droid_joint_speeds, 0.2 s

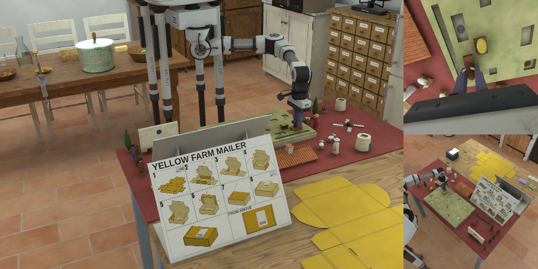R joints -68 91 96 89 89 84 72, 752 229 61, 0 -1 -100, -100 4 0, 17. Torso joints 638. Base. Camera 2059 -751 847, -82 33 -46, 40 92 -5

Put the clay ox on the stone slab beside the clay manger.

[0.00, -0.02, 0.02, 0.00, 0.02, -0.02, 0.00, 1.00, 0.000, 0.000, 0.000, 0.00]
